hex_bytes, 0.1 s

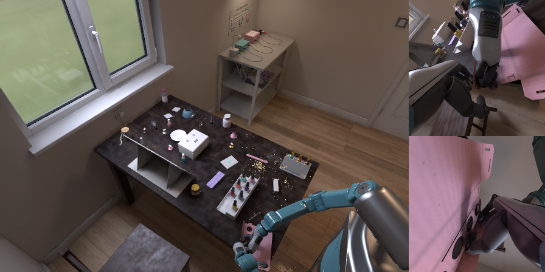R 192 1306 501, -67 71 20, -29 -1 -96, 21, tips 16 21 106, 17 72 107, 6 43 74. L 175 1295 439, 0 100 -5, 21 -5 -98, 22, tips 17 -21 106, 16 -74 108, 6 -44 74. Base. Camera 2058, 0 71 71, 100 0 0

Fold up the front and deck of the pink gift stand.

800800800800800800C37800800800800800800800800800800800800800800800C55800800800800800800800800800800800800
